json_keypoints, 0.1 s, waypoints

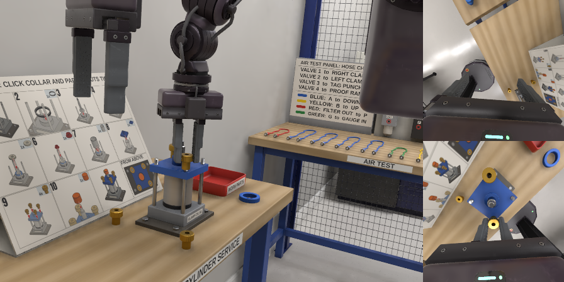R 448 -32 146, 0 0 -100, -69 -73 0, 23. L 392 273 287, 0 0 -100, 86 -50 0, 110. Base. Camera 27 678 358, 45 -87 -21, -88 -48 8
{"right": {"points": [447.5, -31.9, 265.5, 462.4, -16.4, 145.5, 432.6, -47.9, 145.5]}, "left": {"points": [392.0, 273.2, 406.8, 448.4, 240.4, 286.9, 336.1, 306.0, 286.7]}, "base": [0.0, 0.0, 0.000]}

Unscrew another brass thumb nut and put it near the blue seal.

{"right": {"points": [448.0, -31.2, 265.7, 454.6, -24.1, 145.6, 441.0, -39.2, 145.7]}, "left": {"points": [391.8, 272.7, 406.5, 448.2, 240.5, 286.5, 335.7, 305.7, 286.6]}, "base": [0.1, 0.1, 0.000]}
